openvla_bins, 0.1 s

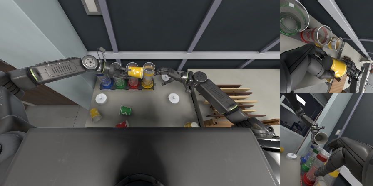R 118 -83 557, -75 22 62, -60 -63 -49, 75, tips 13 -5 104, 18 83 105, 3 84 105, -11 84 102, -23 82 89. L -53 -122 522, 98 18 -9, -10 4 -99, 42, tips 13 -12 104, 18 -67 105, 4 -66 105, -10 -61 102, -23 -63 92. Base. Head 0 63. Camera 647, 0 -45 -89

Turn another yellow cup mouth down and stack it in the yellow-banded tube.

142 127 133 125 142 126 237 128 128 128 128 128 128 128 128 128 128 128 128 128 128 128 135 122 127 137 124 139 86 128 128 128 128 128 128 128 128 128 128 128 128 128 128 128 128 128 128 128 128
